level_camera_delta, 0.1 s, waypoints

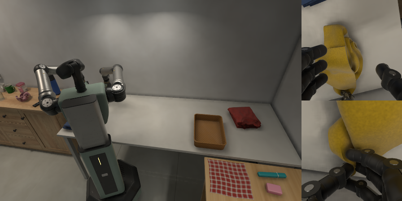R -557 1064 1684, -10 99 12, -99 -8 -14, 0, tips 0 -6 144, 23 2 142, 0 11 149, -23 -8 141. L -709 950 1500, 8 99 9, -78 1 62, 69, tips 0 44 145, 23 -42 147, 0 -43 147, -23 -42 146. Base. Camera 1108, -4 58 81, 100 7 0

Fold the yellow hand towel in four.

R500484492499500500500t500519488i500499499m500481492r500500499 L498496498501502497501t500500500i500500500m500500500r500500500 B501500500
